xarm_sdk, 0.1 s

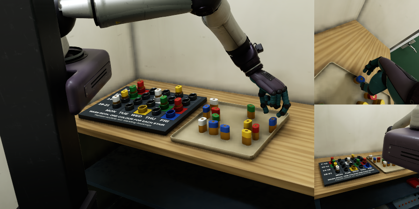R 389 -519 76, 0 0 -100, -42 -91 0, 29, tips 15 25 124, 24 69 126, 6 69 125, -10 40 66, -22 39 59. Camera -842 -457 629, 90 22 -39, 20 -98 -9
arm.set_servo_cartesian([388.5, -518.6, 75.6, -179.7, 0.0, -24.8])
arm.set_gripper_position(254)
arm.move_thumb(14.8, 25.0, 124.2)
arm.move_index(24.0, 68.6, 125.5)
arm.move_middle(5.9, 68.7, 124.8)
arm.move_ring(-9.7, 40.4, 65.7)
arm.move_little(-21.6, 39.4, 59.4)

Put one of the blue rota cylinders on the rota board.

arm.set_servo_cartesian([387.8, -517.9, 66.6, -179.7, 0.0, -24.8])
arm.set_gripper_position(250)
arm.move_thumb(15.0, 25.0, 124.2)
arm.move_index(24.0, 68.7, 125.5)
arm.move_middle(5.9, 68.8, 124.8)
arm.move_ring(-9.7, 40.1, 65.2)
arm.move_little(-21.3, 39.3, 58.9)
